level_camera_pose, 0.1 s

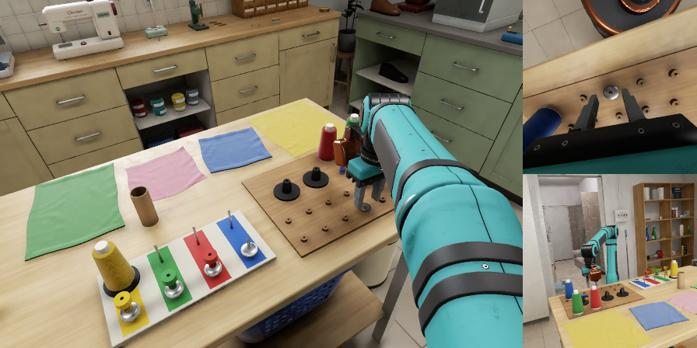R 225 534 551, 0 100 0, -91 0 -42, 42. Camera 579, -3 63 78, 100 6 0
R556633388500600500409500458042

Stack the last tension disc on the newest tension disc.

R556634388
